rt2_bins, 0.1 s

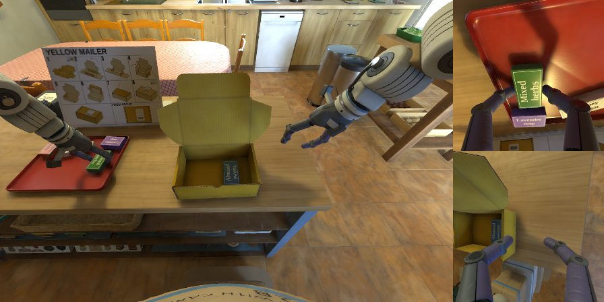R 437 -194 145, 24 34 -91, 4 -94 -34, 53, tips 0 -35 146, 0 34 147. L 473 442 24, 23 -1 -97, 8 100 1, 42, tips 0 30 146, 0 -29 146. Base. Head 0 48. Camera 103 1 482, 67 0 -75, 0 -100 0

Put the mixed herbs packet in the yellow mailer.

0 128 128 128 128 128 128 148 128 128 128 128 128 128 128 128 128 128 128 128 207 128 120 124 128 139 121 128 128 128 128 128
